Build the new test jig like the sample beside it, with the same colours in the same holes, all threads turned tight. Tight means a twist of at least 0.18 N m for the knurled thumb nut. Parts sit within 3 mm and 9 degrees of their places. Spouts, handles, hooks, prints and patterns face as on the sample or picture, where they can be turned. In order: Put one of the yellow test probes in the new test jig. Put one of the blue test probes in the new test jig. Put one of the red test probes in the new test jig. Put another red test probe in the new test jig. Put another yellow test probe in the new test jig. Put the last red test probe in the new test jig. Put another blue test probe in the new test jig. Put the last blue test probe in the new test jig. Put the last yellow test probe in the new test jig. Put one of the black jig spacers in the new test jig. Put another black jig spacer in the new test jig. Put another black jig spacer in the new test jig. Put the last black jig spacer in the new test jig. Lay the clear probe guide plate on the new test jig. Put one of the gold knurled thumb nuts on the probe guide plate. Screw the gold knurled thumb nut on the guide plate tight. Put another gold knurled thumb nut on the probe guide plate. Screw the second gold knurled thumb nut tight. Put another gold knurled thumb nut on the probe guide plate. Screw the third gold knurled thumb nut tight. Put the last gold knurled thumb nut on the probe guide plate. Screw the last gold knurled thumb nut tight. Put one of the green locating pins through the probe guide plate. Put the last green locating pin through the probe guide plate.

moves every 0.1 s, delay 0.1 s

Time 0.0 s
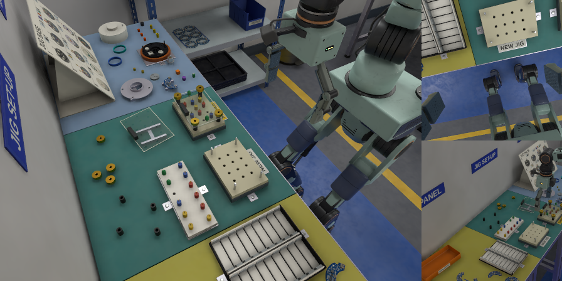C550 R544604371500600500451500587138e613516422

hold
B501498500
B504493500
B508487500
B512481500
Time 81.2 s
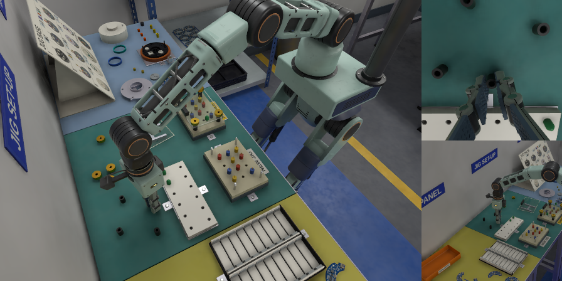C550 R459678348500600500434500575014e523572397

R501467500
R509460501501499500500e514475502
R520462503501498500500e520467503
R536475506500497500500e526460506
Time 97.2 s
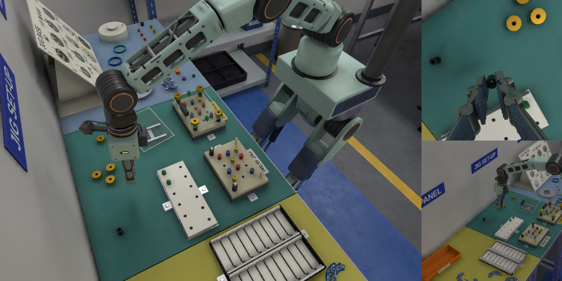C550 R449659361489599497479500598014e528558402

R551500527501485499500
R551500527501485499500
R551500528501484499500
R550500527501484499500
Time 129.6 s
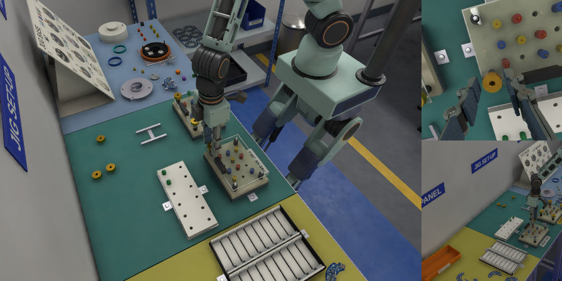C550 R500665391500600500551500414037e534532441

R500500500500498500500
hold
hold
hold
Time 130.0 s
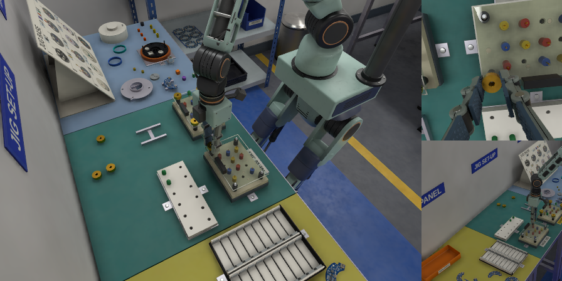C550 R500665391500600500558500419026e534532441

hold
hold
R500500500500523500500e507497491
R500500500500546500500
R500500500500554500500
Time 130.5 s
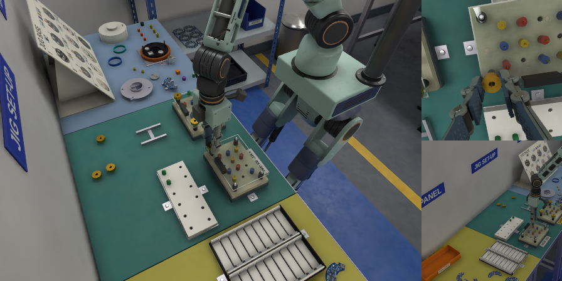C550 R500665391500600500547500412026e535531440

R500500500500555500500
R500500500500554500500
R500500500500555500500
R500500501500555499500
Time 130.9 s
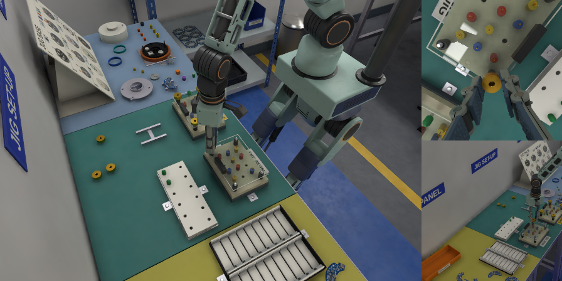C550 R500665391500600500469500405026e540529434

R499500501500554499500
R500500501500555500500
R500500500501555500500
R500500500501555499500
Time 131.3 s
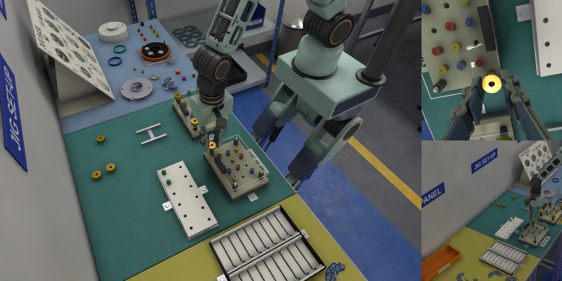C550 R500665390500600499409499458026e544529429

R499500501501555500500
R499500501501554500500
R499500501500555499500
R499500501500555499500
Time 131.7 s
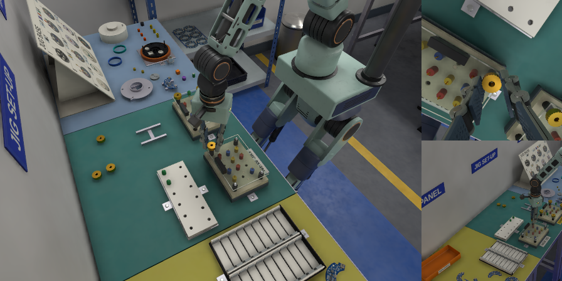C550 R500665390499600500407500538026e548528424

R499500501500554499500
R499500501500555499500
R499500501500555500500e510503484
R499501501500555500500
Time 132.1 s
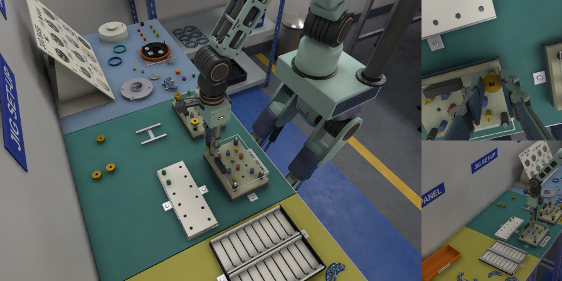C550 R500665390500600500464500593026e551529418

R499501501500555500500
R499501501500554500500
R499501501500554500500
R499501501500554500500
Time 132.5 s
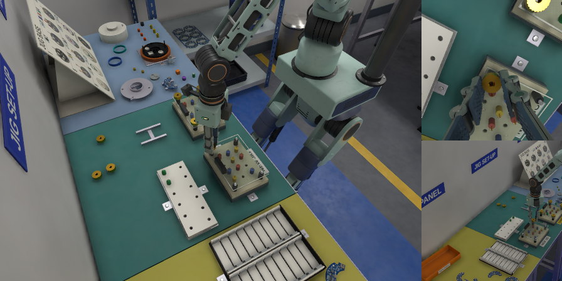C550 R500665390500600500544500590026e556530412

R499501502501555500500
R499501502501555500500
R499501502501555500500
R499501502501554500500
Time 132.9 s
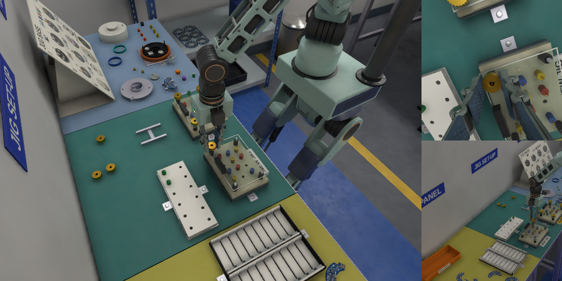C550 R500665390500600499596500529026e560532406

R499501502501555500500
R499501502501555500500
R499501502501555500500
R499501502501555500500
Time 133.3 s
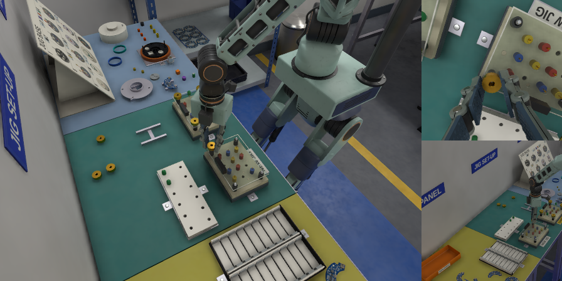C550 R500665390500600499586500450026e565535399

R499501502501551500500
R499500502501531500500
R499500502501511500500
hold
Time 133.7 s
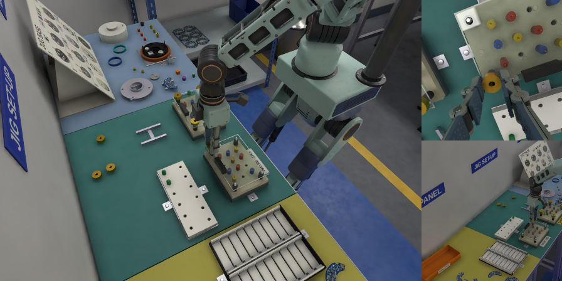C550 R501665390500600499536500407026e569540393

hold
R499500502501499500511
hold
hold
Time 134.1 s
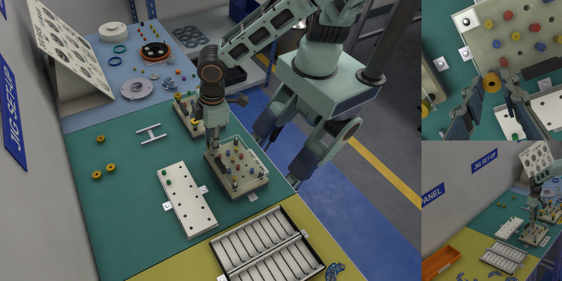C550 R500665390500600500534500406026e569540393

hold
R501501500500496499500e500502498
R501501500500478499500
R500500500500458500500
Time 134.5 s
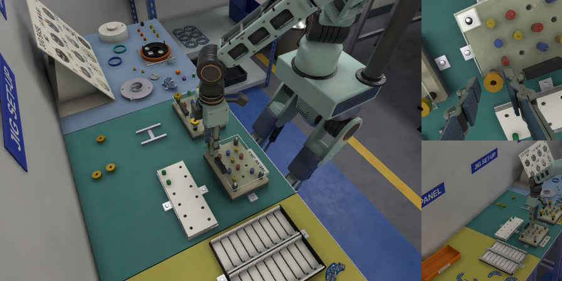C550 R500665390500600500536500407037e569540392

R500500500499448500500
R500500499499446500500
R500499499500447500500
R500499499500447500500
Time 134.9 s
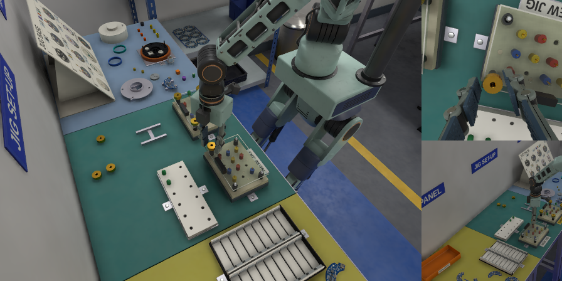C550 R500665390500600500588500452037e565536399

R500500500500446500500
R500500500500447500500
R500500500500447500500
R500500500500447499500
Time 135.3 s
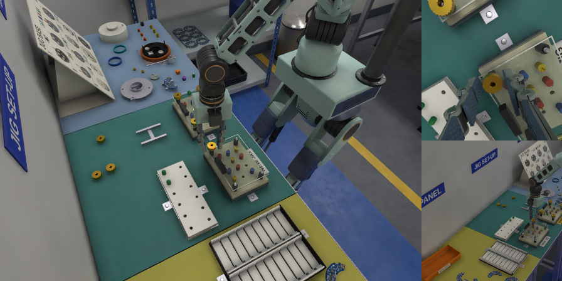C550 R500665390500600500596500530037e560532406

R500500500500447499500
R500499500499447500500
R500500500499446500500
R500500500500446500500
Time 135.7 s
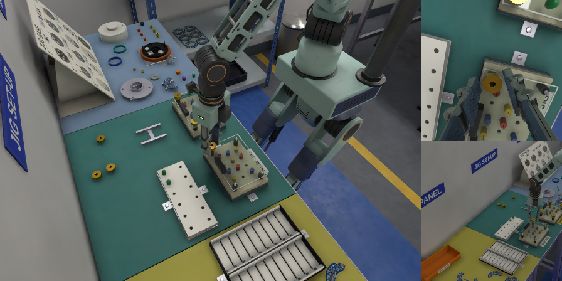C550 R500665390500600500546500589037e556530412

R500500499500447500500
R500500500500447500500
R500500501500447500500
R500500500500447500500e493499509
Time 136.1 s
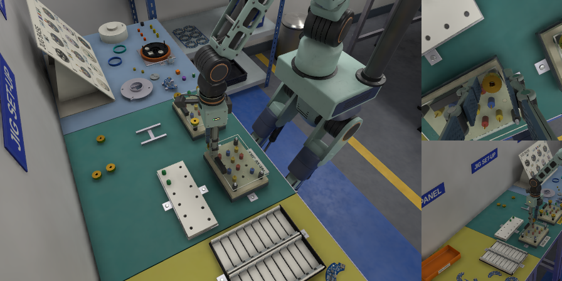C550 R500665390500600500467500595037e551529418

R500500500500447500500
R500500500500447500500
R500500500500447500500
R500500500500447500500
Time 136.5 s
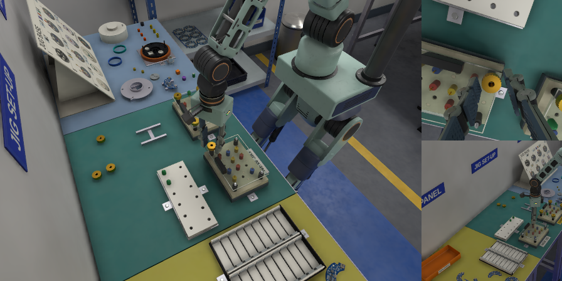C550 R500665390500600500410500543037e548529423

R500500500500446500500
R500500500500446499500
R500500500500446500500
R500500500500447500500
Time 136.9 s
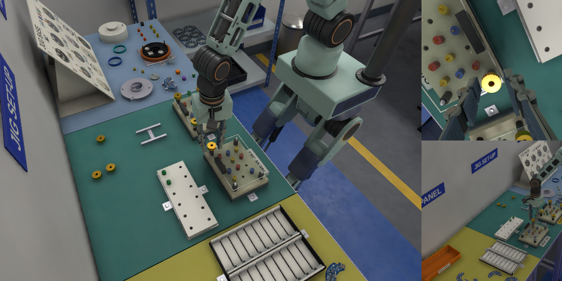C550 R500665390500600500406500465037e544529428

R501500501500447500500
R500500500499448500500
R500500500499447500500
R500500500500451500463e493502509
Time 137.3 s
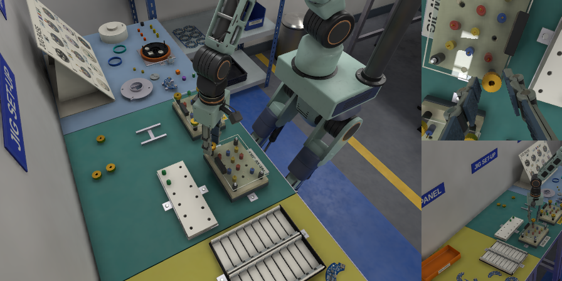C550 R500665391500600500460500409037e540529434

R500500500500469500500
R500500500500489500500
hold
hold
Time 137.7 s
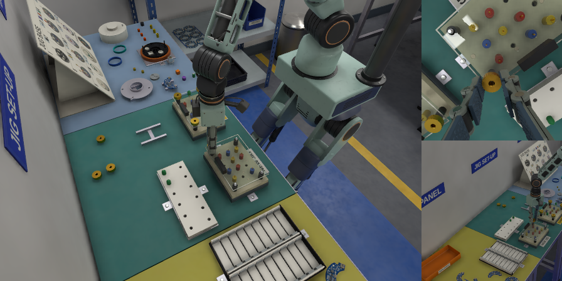C550 R500665391500600500506500400026e538530436

hold
hold
hold
R500500500500522500500
R500500501500544500500
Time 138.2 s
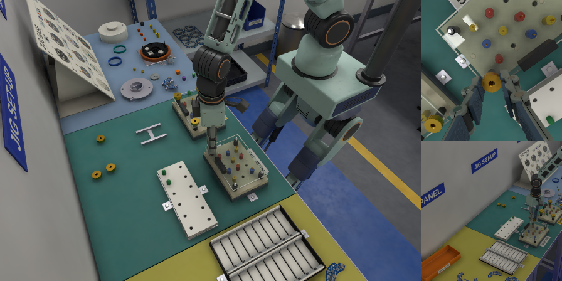C550 R500665391500600500506500400025e538530436

R500500501500553500500
R500500501500554500500
R500501500500553500500
R500501500500553499500
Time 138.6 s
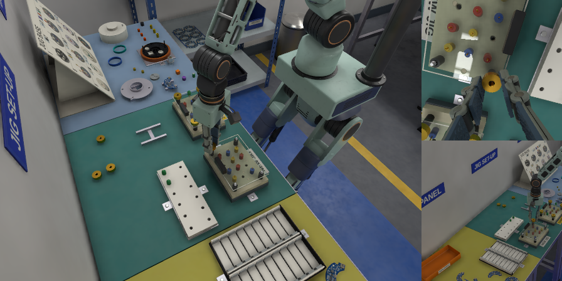C550 R500665391500600500439500421025e542529432

R500501500500553499500
R500500500501554500500
R500500500501553499500
R500500500500553499500
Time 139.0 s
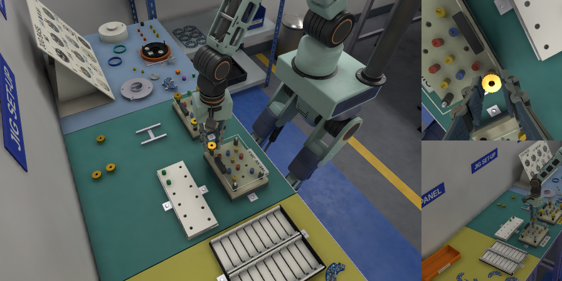C550 R500665391499600500401499489025e546528426

R500500500500554500500
R500500500500553499500
R500500500500553499500
R500500500500553500500
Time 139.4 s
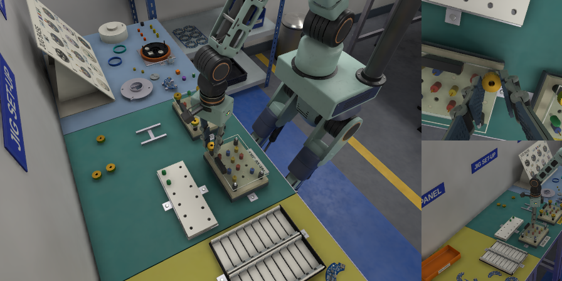C550 R500665390500600500423500564025e549529421

R500500500500554500500
R499500500500553500500
R499500500500554500500
R499500500500554500500e511504484
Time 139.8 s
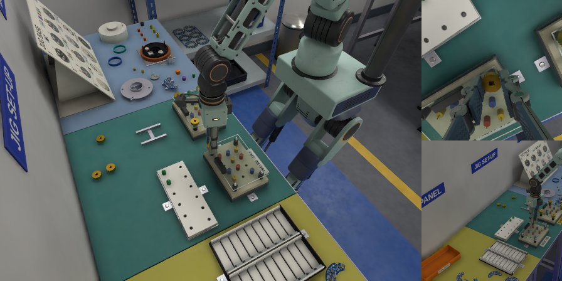C550 R500665390500600500491500600025e553529416

R499500500500554500500
R499500500500553500500
R499500500501553500500
R499500500501553500500
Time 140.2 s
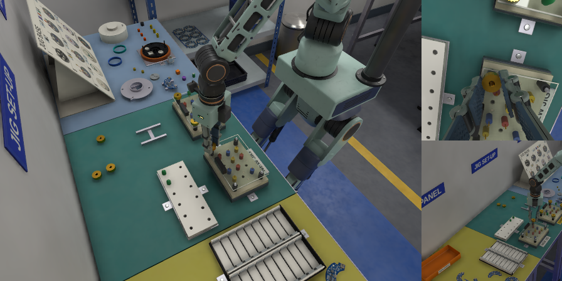C550 R500665390500600500566500575025e557531410

R499500500501553500500
R499500500501553500500
R499500500501553500500
R499500501501553500500
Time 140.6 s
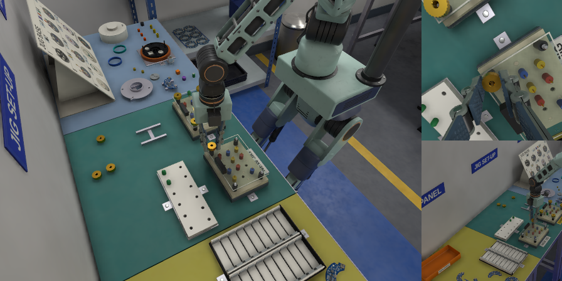C550 R500665390500600499600500506025e561533404

R499500501501554500500
R499500501501553500500
R499500501501553500500
R499500501501550500500
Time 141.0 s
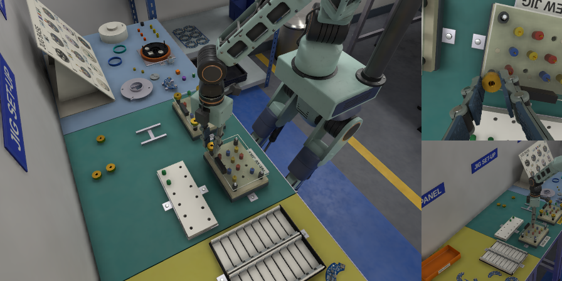C550 R500665390500600500574500432025e566537397

R499500500501532500500
hold
hold
hold
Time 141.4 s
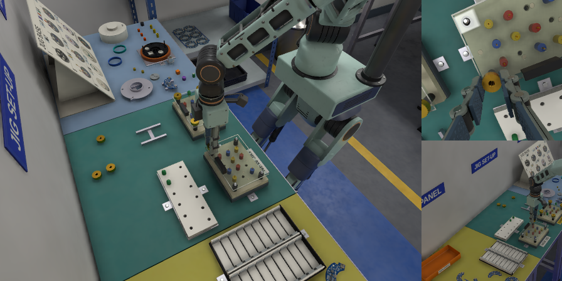C550 R500665390500600499534499406025e569540392

R500499501501500501511
hold
R499499500501499500500
hold
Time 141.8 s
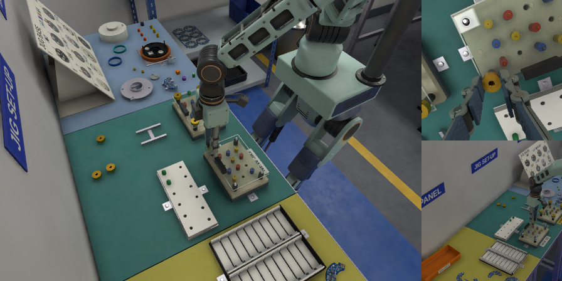C550 R500665390500600499534500406025e569540392

hold
hold
hold
R501501501
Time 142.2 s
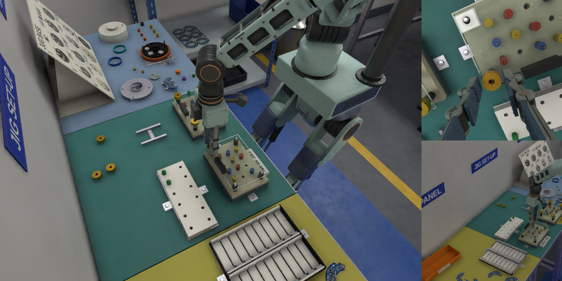C550 R500664390500600500534500406036e569540392

R501501501500488500500
R501501500500466500500
R501500500500451500500
R500499500500447500500
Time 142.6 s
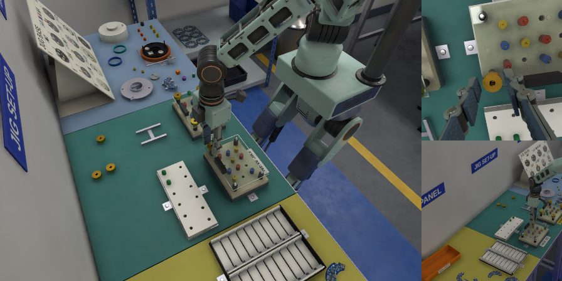C550 R500665390500600500563500422036e568539394

R500499500500446499500e490491515
R500500500500446499500
R501500500499446500500
R500500500499447500500
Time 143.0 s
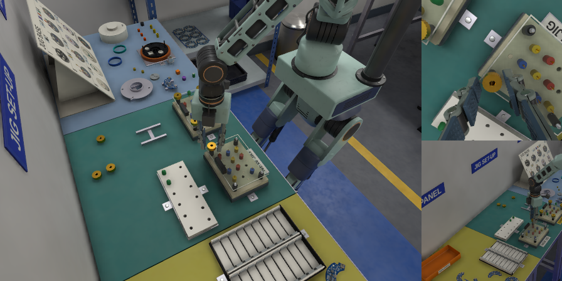C550 R500665390500600500600500492036e563535401

R500500500500447500500
R500500499500447500500
R500500500500446499500
R500500501500446499500
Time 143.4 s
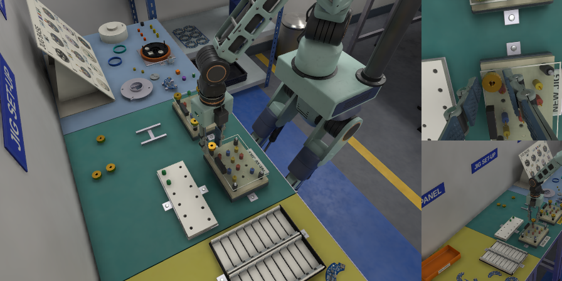C550 R500665390500600500575500566036e558531408

R500500500499446500500
R501500500499447500500
R500499500500447500500
R500500500500446500500
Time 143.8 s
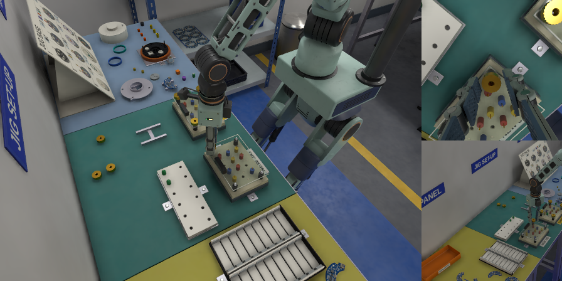C550 R500665390500600500505500600036e554530415

R500500500500446500500
R500500500500447500500
R500500500500446500500e493499509
R500500500500446500500
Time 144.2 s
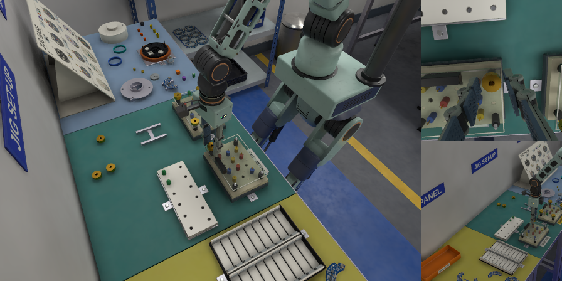C550 R500665390500600500431500573036e550529420

R500500500500446500500
R499500500500446500500
R500500500500446500500
R500500500500446500500
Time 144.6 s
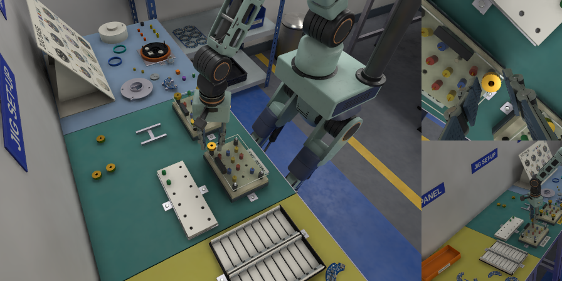C550 R500665390500600500400500500036e546529425

R500500500500447500500
R500500500500447500500
R500500500500447500500
R500500501500447499500
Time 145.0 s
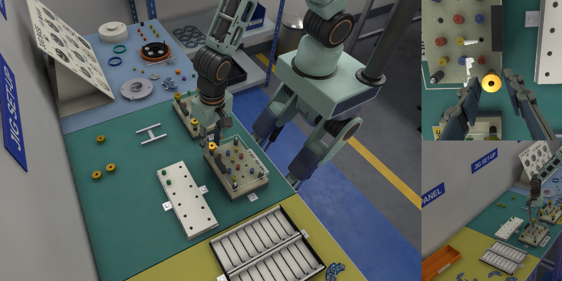C550 R500665390499600500431500428036e542529430

R500500500500446499500
R500500500499446500500
R500500500499459500464e495501508
R500500500500480500500
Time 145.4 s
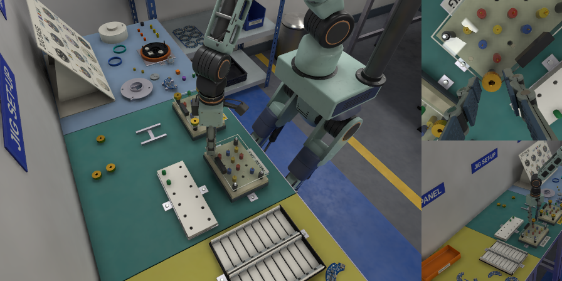C550 R500665391500600500502500400036e538530436

R500500499500495500500
hold
hold
hold
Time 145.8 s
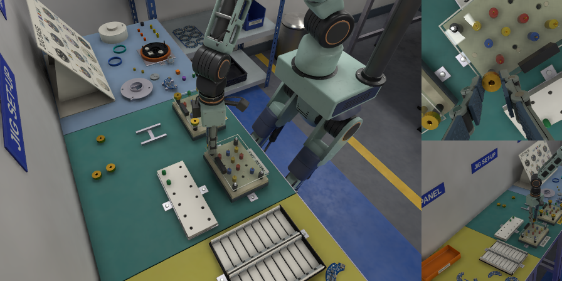C550 R500665391500600500512500401026e538530436

hold
hold
R500500501500523500500
R500500501500546500500
R500500500500555500500
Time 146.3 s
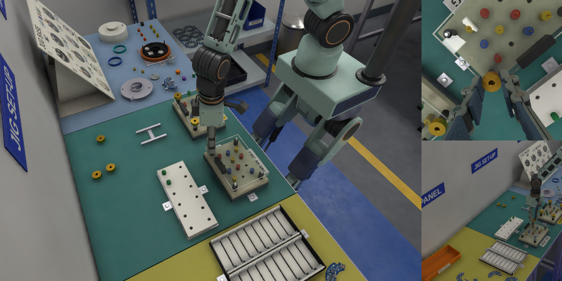C550 R500665391500600500489500401026e538530436

R500500500500555500500
R500500500500555500500
R500500500500555500500
R500500500500555500500
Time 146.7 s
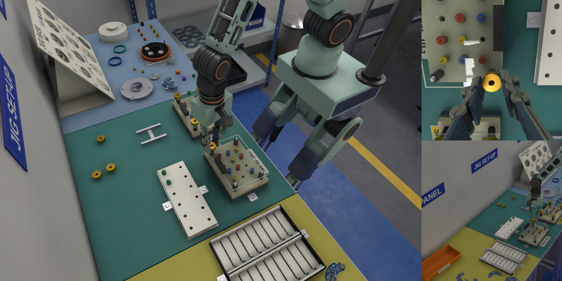C550 R500665391500600500420500441026e542529430

R500500500500555500500
R500500500500555499500
R500500500500556499500
R500500500501556499500
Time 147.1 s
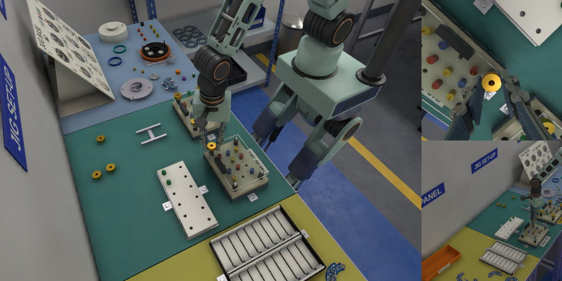C550 R500665391499600500402499519026e546528425

R500500500500556499500
R500500500500555499500
R500500500500555499500
R500500500500555500500
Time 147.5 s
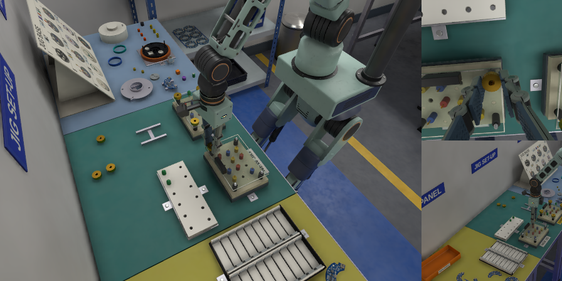C550 R501665390500600500448500586026e550529420

R500500500500555500500
R500500500500556500500
R500500500500556500500
R500500500500556500500
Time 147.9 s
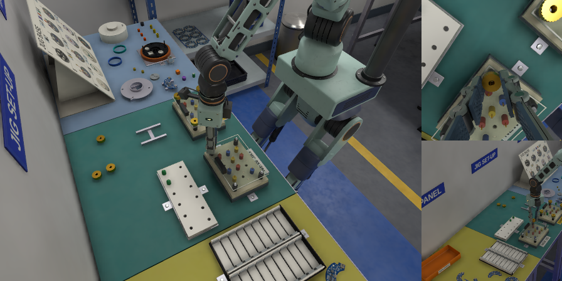C550 R501665390500600500528500596026e554530414

R500500500500555500500e512505483
R500500500500555500500
R500500500501555500500
R500500500501555500500
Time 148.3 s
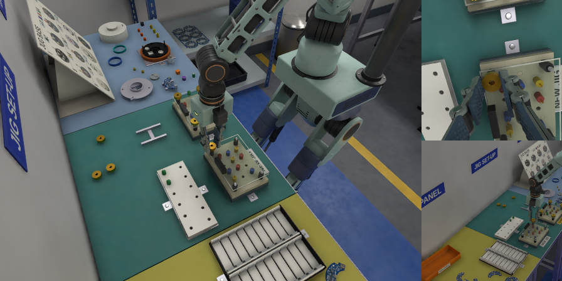C550 R500665390500600499590500544026e559532408

R500500500501555500500
R500500500501555500500
R500500500501556500500
R500499500501555500500
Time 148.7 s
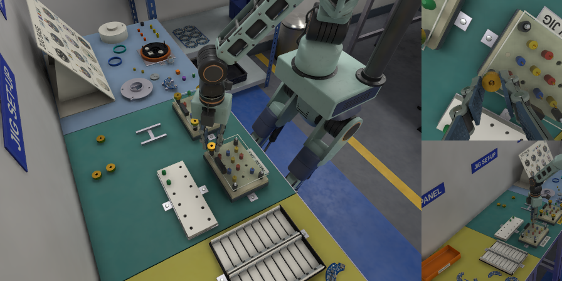C550 R500665390500600499593500464026e563535401

R500499500501556500500
R500499500501556500500
R500499500501552500500
R500499500501532500500
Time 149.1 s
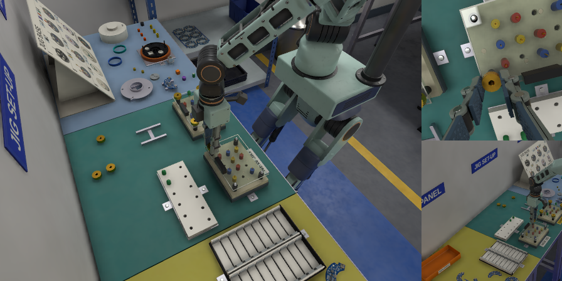C550 R500665390500600500536500407026e568539393

hold
hold
R500499500500500500500
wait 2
R500499500501500500511
